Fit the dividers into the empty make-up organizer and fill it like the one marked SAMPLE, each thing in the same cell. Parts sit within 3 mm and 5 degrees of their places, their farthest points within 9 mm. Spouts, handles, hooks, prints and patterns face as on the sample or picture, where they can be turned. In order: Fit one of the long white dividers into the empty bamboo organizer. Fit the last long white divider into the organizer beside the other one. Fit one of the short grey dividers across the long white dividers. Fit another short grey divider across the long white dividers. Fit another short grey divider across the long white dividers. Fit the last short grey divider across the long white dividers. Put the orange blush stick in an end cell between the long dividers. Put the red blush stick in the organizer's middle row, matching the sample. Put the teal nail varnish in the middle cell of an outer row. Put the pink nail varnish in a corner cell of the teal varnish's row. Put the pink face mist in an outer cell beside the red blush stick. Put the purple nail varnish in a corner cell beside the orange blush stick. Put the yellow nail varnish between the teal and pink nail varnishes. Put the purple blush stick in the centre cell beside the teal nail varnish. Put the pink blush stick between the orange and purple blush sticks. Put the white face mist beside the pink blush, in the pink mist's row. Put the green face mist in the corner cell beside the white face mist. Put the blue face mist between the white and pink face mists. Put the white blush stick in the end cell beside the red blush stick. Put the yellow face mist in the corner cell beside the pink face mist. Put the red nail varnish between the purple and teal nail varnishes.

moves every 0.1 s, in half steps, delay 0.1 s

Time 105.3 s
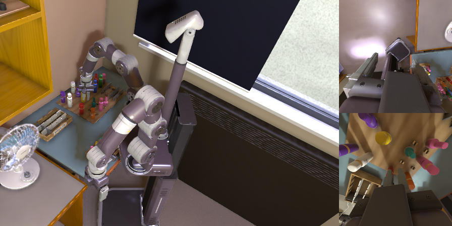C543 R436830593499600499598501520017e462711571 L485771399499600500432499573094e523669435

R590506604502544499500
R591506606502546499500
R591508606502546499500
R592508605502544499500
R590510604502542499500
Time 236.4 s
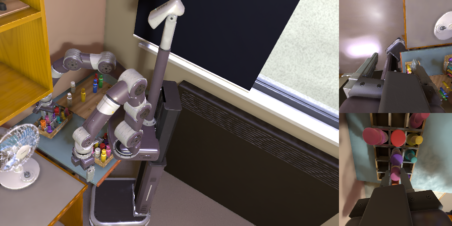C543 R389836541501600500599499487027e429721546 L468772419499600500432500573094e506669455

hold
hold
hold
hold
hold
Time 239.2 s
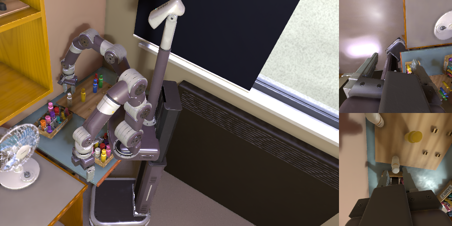C543 R407824594500600500599500487038e442707579 L468772419499600500432500573094e506669455

R503524498
R503526498
R502522499
R501516502
R503508501
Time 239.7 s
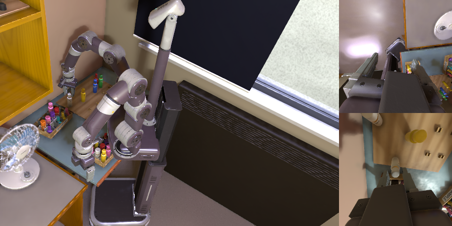C543 R407830593500600500599500487038e440712580 L468772419499600500432500573094e506669455

hold
R502498499
R502498499500500500477
hold
hold
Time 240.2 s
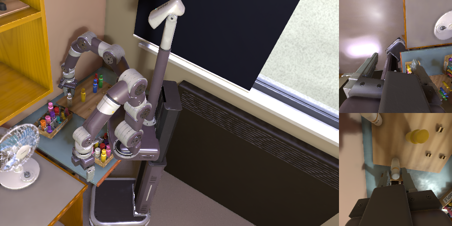C543 R407831593500600500599500487021e439713580 L468772419499600500432500573094e506669455

hold
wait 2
R502478499
R502454499
R502424499
R501398497
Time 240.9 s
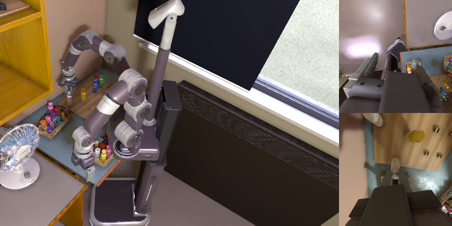C543 R407825593500600500599500487021e441709579 L468772419499600500432500573094e506669455

R493384481500498500500
R480386461502496499500
R464410433501490497500
R448436410499486498500
R438462395498484501500
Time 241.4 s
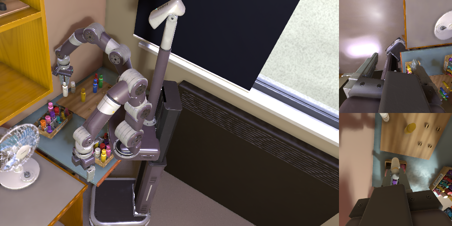C543 R402799583500600501600500492021e449693570 L468771419499600500432500573094e506669455

R435480390498484501500
R436492387498484501500
R437502389498484501500
R444524400498486501500
R453548418498488501500
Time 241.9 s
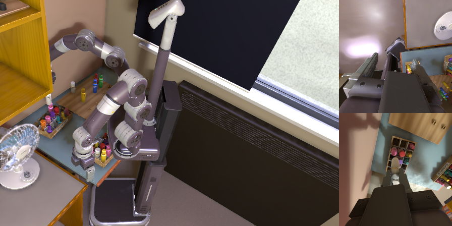C543 R387796557501600500600499505021e442696556 L468772419499600500432500573094e506669455

R469572444499492503500
R482584469499496503500
R495572489
R501552497498498501500
R503526501
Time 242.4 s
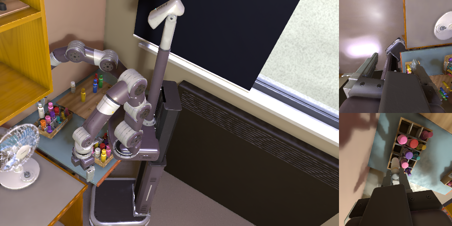C543 R379814544500600500599500511021e432710549 L468772419499600500432500573094e506669455

hold
hold
hold
R502512499
R502528499
R502542499
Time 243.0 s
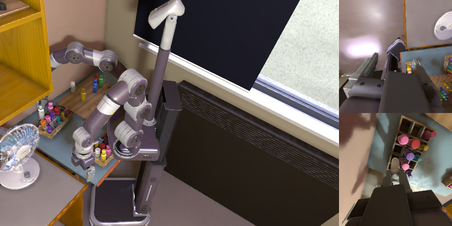C543 R379818544500600500599500512021e430713549 L468772419499600500432500573094e506669455

R502548499
R501542502
R501532502
R503518501
R503508501500500500514
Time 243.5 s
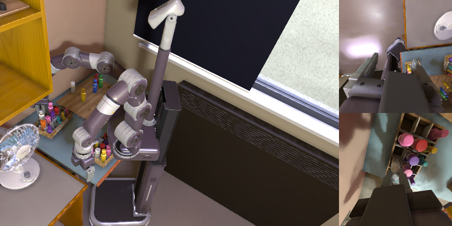C543 R379829544500600500599500512021e427721549 L468772419499600500432500573094e506669455

R503502501
hold
hold
hold
hold
R503478501
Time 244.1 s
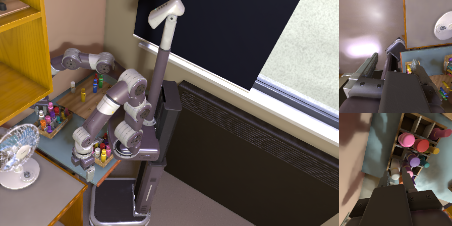C543 R379830544500600500599500512035e427722549 L468772419499600500432500573094e506669455

R504456502
R512430516501496502500
R525420536500490500500
R544438569500482500500
R562468598501474497500
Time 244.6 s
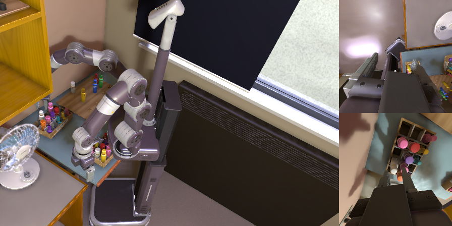C543 R381818547499600500599501515035e432711551 L468772419499600500432500573094e506669455

R571492612501470497500
R572504613502470499500
R573508615502470499500
R573508612502468499500
R573508612502468499500
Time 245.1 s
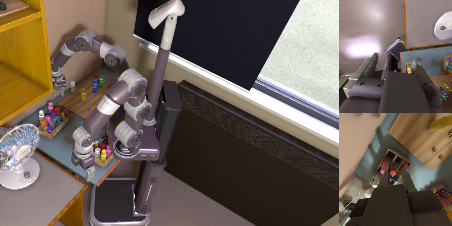C543 R396814572499600500593501537035e441702567 L468772419499600500432500573094e506669455

R573508612502470499500
R573508612502470499500
R574508614502470499500
R574510614502470496500
R574510614502468496500
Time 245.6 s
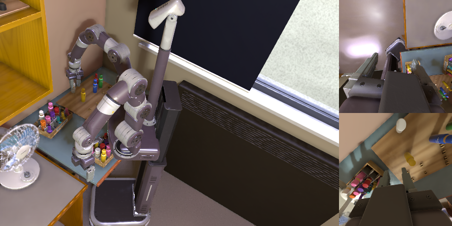C543 R416817605499600499577502563035e450701585 L468772419499600500432499573094e506669455

R572508613502468499500
R572508613502470499500
R572508613503470498500
R573508612503470498500
R569508605502472499500
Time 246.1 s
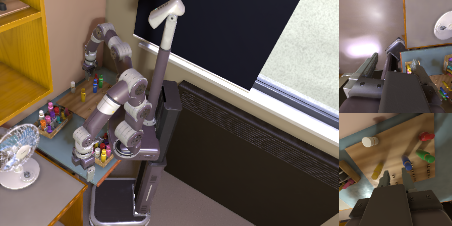C543 R434820634500600499557501582035e460706603 L468771419499600500432499573094e506669455

R562512594502474499500
R543516565502482499500
R525520536502490499500
R511512514
R504504502
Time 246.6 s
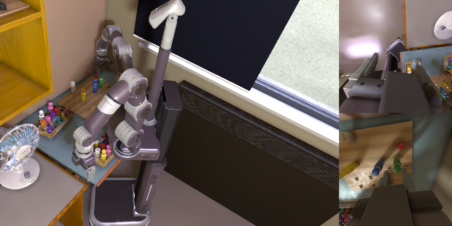C543 R447824655500600499540501592035e468714614 L468771419499600500432500573094e506669455

R502498499503500501500
hold
hold
hold
hold
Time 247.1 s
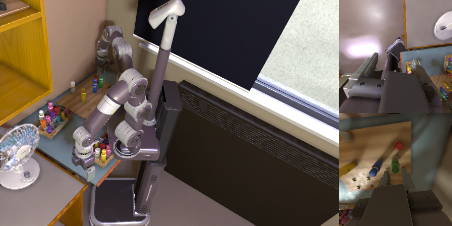C543 R447824656500600500540500592035e469714615 L468771419499600500432500573094e506669455

R500498496
hold
hold
hold
R500506500
R500516500
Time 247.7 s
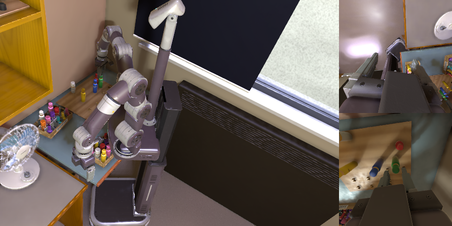C543 R447824655500600500540500592035e468714614 L468771419499600500432500573094e506669455

R502522499
R501524497
R501522497
R500516500
R502508499
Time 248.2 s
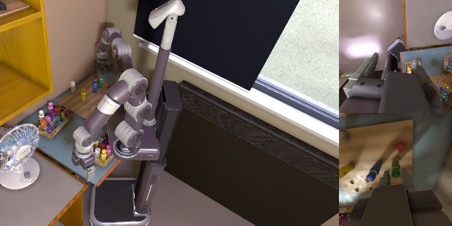C543 R447830655500600500540500592035e468718616 L468771419499600500432500573094e506669455

hold
hold
R501498497500500500480
hold
hold
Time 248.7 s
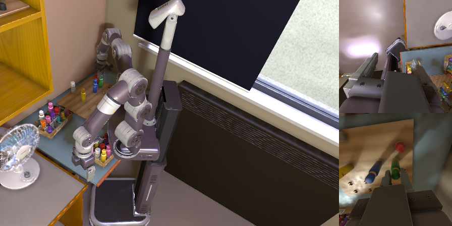C543 R447831655500600500540500592021e467720617 L468771419499600500432500573094e506669455

hold
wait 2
R501478497
R501454497
R502422499
R501398497
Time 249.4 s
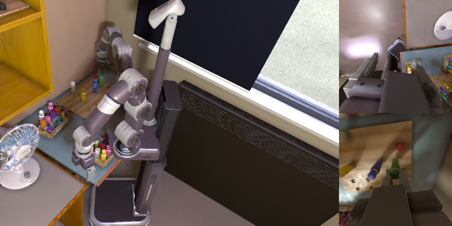C543 R447825655500600500540500592021e468716615 L468771419499600500432500573094e506669455

R496382490
R491378478
R473394451
R456416423
R444448403
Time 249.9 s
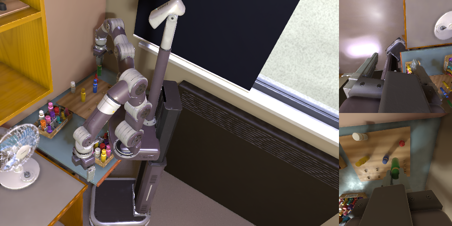C543 R443797649499600501540500592021e471697604 L468771419499600500432500573094e506669455

R437476393
R433492386498502501500
R432494385
R433496386
R434496388
